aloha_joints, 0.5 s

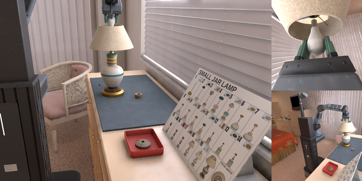R joints 81 16 85 36 77 -92, 242 -447 431, 57 4 -82, -6 100 1, 44. Torso joints 512. Base. Camera -1107 -350 498, 93 -16 -33, -17 -99 0
[1.408, 0.286, 1.491, 0.626, 1.348, -1.603, 0.47, 0.512, 0.000, 0.000, 0.000]

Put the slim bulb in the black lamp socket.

[1.409, 0.290, 1.523, 0.630, 1.320, -1.625, 0.42, 0.512, 0.000, 0.000, 0.000]
